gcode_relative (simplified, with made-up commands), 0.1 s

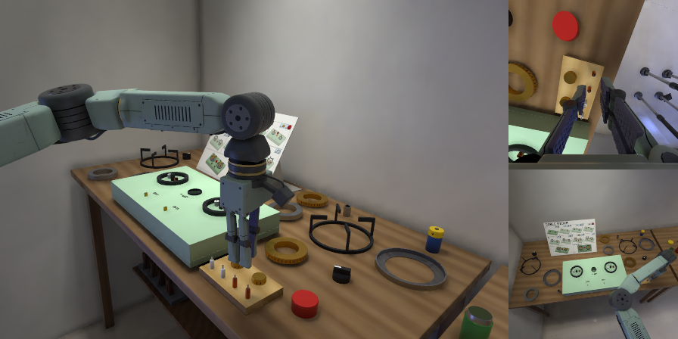R 687 -302 115, 0 0 -100, -100 -5 0, 22. Base. Camera 265 -633 445, 76 57 -31, 61 -79 3

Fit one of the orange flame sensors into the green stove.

G91 G1 X-0.6 Y-0.2 Z-13.2
